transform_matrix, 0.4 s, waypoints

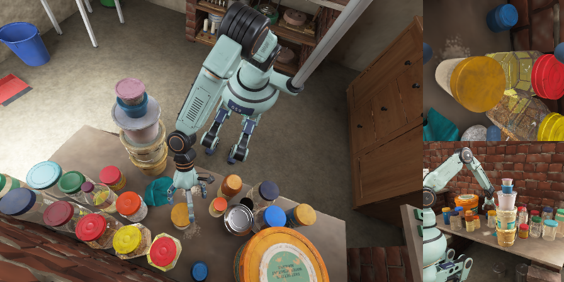R 617 -34 247, 53 37 -76, 80 -51 31, 128, tips 0 -72 147, 62 36 147, -62 36 147. Base. Camera 765 11 977, -51 -8 -86, -37 92 13
matrix: 0.276 0.800 0.532 0.617 0.772 -0.515 0.373 -0.034 0.573 0.308 -0.760 0.247; gripper: 0.128; thumb: 0.000 -0.072 0.147; index: 0.062 0.036 0.147; middle: -0.062 0.036 0.147
base: 0.000 0.000 0.000

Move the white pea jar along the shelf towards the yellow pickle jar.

matrix: 0.262 0.784 0.562 0.624 0.771 -0.521 0.367 -0.060 0.580 0.337 -0.741 0.228
